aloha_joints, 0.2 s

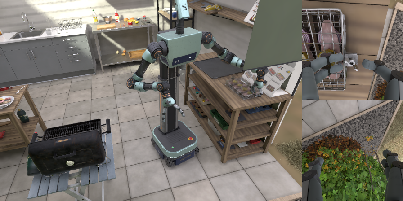R joints -19 33 136 19 -78 -32, 429 -298 961, 57 0 -82, 46 83 32, 126, tips 0 -75 146, 12 74 147, -12 74 147. L joints 10 47 70 46 -86 151, 439 570 846, 0 0 -100, 97 -24 0, 37, tips 0 28 130, 12 -26 131, -12 -27 130. Torso joints 784. Base. Camera 1306 -874 1870, -74 34 -58, 46 89 -6
[0.180, 0.814, 1.223, 0.799, -1.508, 2.644, 0.29, 0.000, 0.028, 0.130, 0.012, -0.026, 0.131, -0.012, -0.027, 0.130, -0.338, 0.569, 2.378, 0.327, -1.360, -0.567, 1.00, 0.000, -0.075, 0.146, 0.012, 0.074, 0.147, -0.012, 0.074, 0.147, 0.784, 0.000, 0.000, 0.000]

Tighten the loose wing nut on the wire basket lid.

[0.180, 0.813, 1.223, 0.798, -1.509, 2.931, 0.29, 0.000, 0.028, 0.130, 0.012, -0.027, 0.131, -0.012, -0.027, 0.131, -0.338, 0.569, 2.378, 0.327, -1.360, -0.567, 1.00, 0.000, -0.075, 0.146, 0.012, 0.074, 0.147, -0.012, 0.074, 0.147, 0.784, 0.000, 0.000, 0.000]
